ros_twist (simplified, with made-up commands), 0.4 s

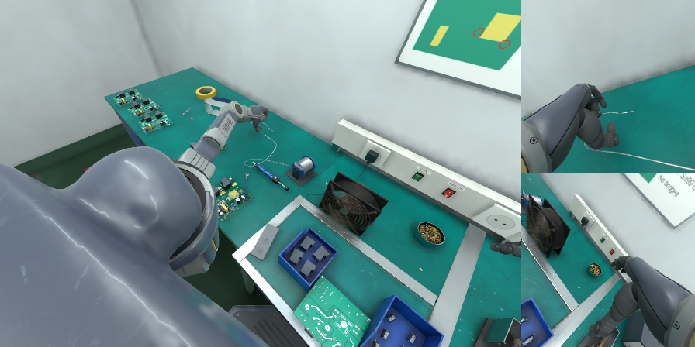R 459 -194 204, 15 7 -99, 89 42 17, 96, tips 15 -22 117, 21 116 118, 4 116 120, -13 117 116, -27 111 98. L 642 605 47, 37 -4 -93, -88 -35 -34, 21, tips 17 -22 106, 17 -72 108, 7 -43 74, -10 -40 66, -21 -39 60. Base. Head 46 49. Camera 87 56 613, 45 46 -76, 71 -70 0

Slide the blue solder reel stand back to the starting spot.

right_twist: {linear: {x: 0.000, y: 0.000, z: 0.000}, angular: {x: 0.00, y: 0.00, z: 0.00}}
right_gripper: {position: 0.096}
right_thumb: {thumb_x: 0.000, thumb_y: 0.000, thumb_z: 0.000}
right_index: {index_x: 0.000, index_y: 0.000, index_z: 0.000}
right_middle: {middle_x: 0.000, middle_y: 0.000, middle_z: 0.000}
right_ring: {ring_x: 0.000, ring_y: 0.000, ring_z: 0.000}
right_little: {little_x: 0.000, little_y: 0.000, little_z: 0.000}
left_twist: {linear: {x: -0.043, y: -0.054, z: 0.143}, angular: {x: 0.00, y: 0.00, z: 0.00}}
left_gripper: {position: 0.021}
left_thumb: {thumb_x: 0.000, thumb_y: 0.000, thumb_z: 0.000}
left_index: {index_x: 0.000, index_y: 0.000, index_z: 0.000}
left_middle: {middle_x: 0.000, middle_y: 0.000, middle_z: 0.000}
left_ring: {ring_x: 0.000, ring_y: 0.000, ring_z: 0.000}
left_little: {little_x: 0.000, little_y: 0.000, little_z: 0.000}
cmd_vel: {linear: {x: 0.000, y: 0.000}, angular: {z: 0.000}}
head: {pan: 0.00, tilt: 0.00}
